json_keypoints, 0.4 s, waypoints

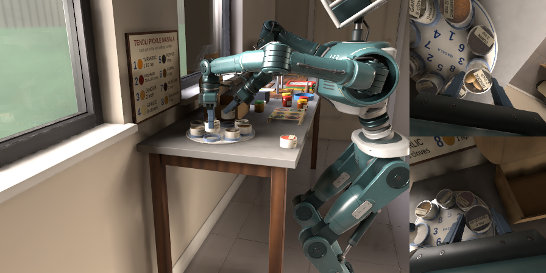R 504 -103 81, 68 -17 -71, -25 -97 -1, 57. L 560 95 74, 0 -1 -100, 0 100 -1, 57. Base. Camera 449 1401 431, 10 -95 -30, -99 -10 -3
{"right": {"points": [421.4, -81.7, 166.0, 513.4, -65.5, 81.4, 493.9, -139.8, 80.8]}, "left": {"points": [560.0, 95.1, 193.7, 559.8, 132.9, 73.5, 560.0, 56.2, 73.9]}, "base": [0.0, 0.0, 0.000]}

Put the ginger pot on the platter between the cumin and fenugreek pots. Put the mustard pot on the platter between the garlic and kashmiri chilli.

{"right": {"points": [422.4, -77.3, 139.3, 513.7, -63.8, 54.7, 495.7, -132.6, 54.2]}, "left": {"points": [560.0, 94.5, 165.5, 559.7, 129.8, 45.4, 560.0, 58.0, 45.7]}, "base": [-0.1, -0.1, 0.000]}
